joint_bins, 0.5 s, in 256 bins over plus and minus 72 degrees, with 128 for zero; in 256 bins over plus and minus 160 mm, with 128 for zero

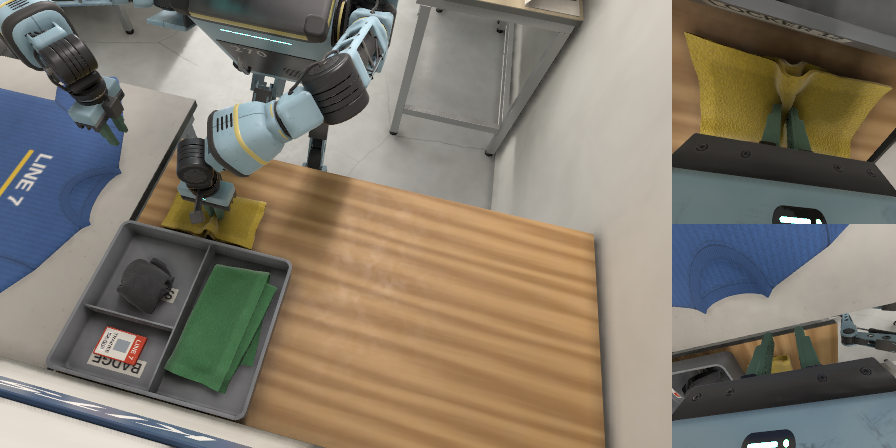R joints 142 57 -100 119 103 -90 -27, 444 -255 935, 0 0 -100, -100 2 0, 30. L joints 142 2 -125 83 -63 61 67, 525 -10 819, 1 -1 -100, -1 -100 1, 10. Torso joints 333. Base. Camera 933 344 1698, -46 -7 -89, -24 97 5

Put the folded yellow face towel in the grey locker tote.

128 128 128 128 128 128 128 70 145 136 135 136 119 133 116 9 128 128 128 128
